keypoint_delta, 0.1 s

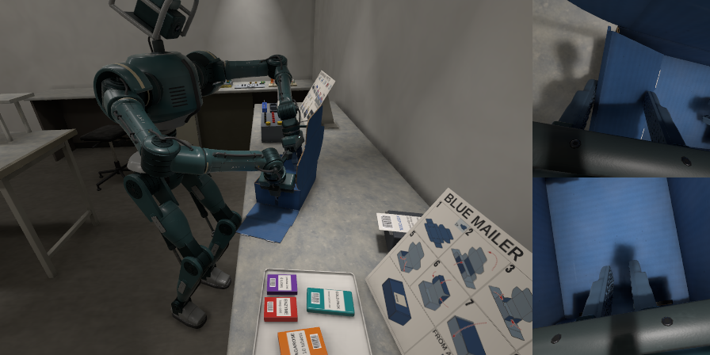R 38 531 845, 18 87 46, 94 -2 -34, 20. L 111 484 998, 21 96 -17, -38 -8 -92, 55. Base. Camera 551, -2 47 88, 100 4 0

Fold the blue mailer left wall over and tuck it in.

R499513500493497505501498502 L500512496515504515512494507 B500500500
